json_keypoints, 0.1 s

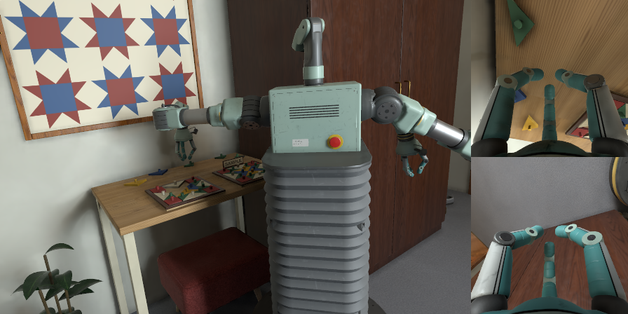R 320 -383 6, 14 -25 -96, 16 96 -23, 22, tips 0 -19 146, 16 9 146, -16 9 146. L 364 647 73, 3 2 -100, 11 -99 -2, 21, tips 0 19 146, 16 -9 146, -16 -9 146. Base. Camera -1067 -23 462, 93 27 -26, 25 -96 -9
{"right": {"points": [303.3, -353.8, 121.0, 316.5, -403.6, 10.6, 323.0, -363.4, 1.2], "thumb": [0.0, -19.0, 146.3], "index": [16.4, 9.4, 146.1], "middle": [-16.4, 9.4, 146.1]}, "left": {"points": [360.5, 644.4, 192.7, 366.6, 626.8, 72.4, 361.9, 667.8, 73.2], "thumb": [0.0, 18.6, 146.0], "index": [16.4, -9.4, 146.5], "middle": [-16.0, -9.0, 146.2]}, "base": [0.0, 0.0, 0.000]}

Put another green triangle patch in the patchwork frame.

{"right": {"points": [303.5, -354.0, 121.0, 316.6, -403.8, 10.6, 323.1, -363.4, 1.1], "thumb": [0.0, -18.8, 146.3], "index": [16.7, 9.5, 146.2], "middle": [-16.7, 9.5, 146.2]}, "left": {"points": [427.0, 654.8, 187.0, 436.0, 639.1, 66.6, 428.1, 679.8, 67.8], "thumb": [0.0, 18.7, 146.0], "index": [15.7, -9.2, 146.4], "middle": [-15.6, -8.6, 146.1]}, "base": [0.1, 0.0, 0.000]}
